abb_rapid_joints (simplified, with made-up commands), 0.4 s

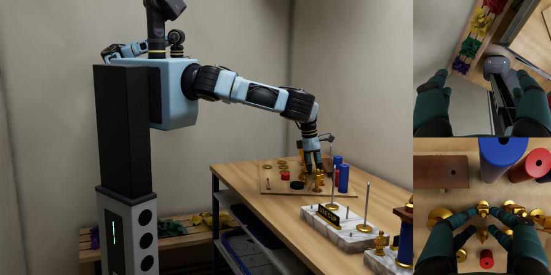R joints 64 59 -80 87 -113 75 -6, 518 -373 52, 11 -14 -98, -80 -60 0, 20, tips 18 -16 131, 19 20 131, -19 19 131, -19 -19 131. L joints 117 66 -90 122 -67 105 -32, 369 241 342, 0 0 -100, 0 -100 0, 112, tips 19 66 131, 19 -66 131, -19 -66 131, -19 66 131. Torso joints 784. Base. Camera -836 -1069 534, 71 67 -23, 68 -73 -1
T_ROB_R: MoveAbsJ [64.2,59.4,-80.3,87.3,-112.8,75.3,-6.1], v10, fine, tool0;
T_ROB_R: g_MoveTo 20.3;
T_ROB_R: Set_thumb [18.1,-16.2,131.0];
T_ROB_R: Set_index [18.6,20.3,130.9];
T_ROB_R: Set_middle [-18.6,18.5,131.2];
T_ROB_R: Set_ring [-18.6,-19.5,130.8];
T_ROB_L: MoveAbsJ [117.1,66.4,-90.0,121.7,-67.2,105.0,-31.5], v10, fine, tool0;
T_ROB_L: g_MoveTo 111.7;
T_ROB_L: Set_thumb [18.6,66.1,131.0];
T_ROB_L: Set_index [18.6,-66.1,131.1];
T_ROB_L: Set_middle [-18.6,-66.1,131.1];
T_ROB_L: Set_ring [-18.6,66.1,131.0];
Set_torso [784.4];
Set_base [0.0,0.0,0.0];

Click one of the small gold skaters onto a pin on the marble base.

T_ROB_R: g_MoveTo 21.1;
T_ROB_R: Set_thumb [19.1,-16.2,131.0];
T_ROB_R: Set_index [18.6,21.3,130.9];
T_ROB_R: Set_middle [-18.6,10.8,131.1];
T_ROB_R: Set_ring [-18.6,-13.3,131.8];
Set_base [0.0,-0.1,0.0];
